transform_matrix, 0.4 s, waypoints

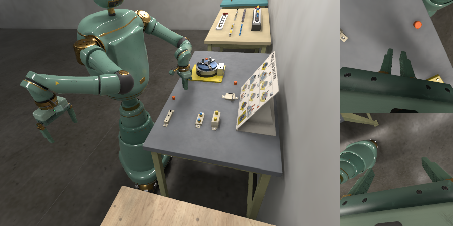R 162 -580 274, 0 0 -100, 0 -100 0, 110. L 388 94 103, 0 0 -100, -73 69 0, 18. Base. Camera 855 -909 805, -40 67 -63, 89 44 -10
right matrix: 1.000 0.000 -0.001 0.162 0.000 -1.000 -0.001 -0.580 -0.001 0.001 -1.000 0.274; gripper: 0.110
left matrix: -0.687 -0.726 -0.001 0.388 -0.726 0.687 0.004 0.094 -0.002 0.003 -1.000 0.103; gripper: 0.018
base: 0.000 0.000 0.000

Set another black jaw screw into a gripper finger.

right matrix: 1.000 0.000 -0.001 0.162 0.000 -1.000 0.000 -0.580 -0.001 0.000 -1.000 0.274
left matrix: -0.567 -0.824 -0.004 0.359 -0.824 0.567 -0.005 -0.062 0.006 0.000 -1.000 0.054
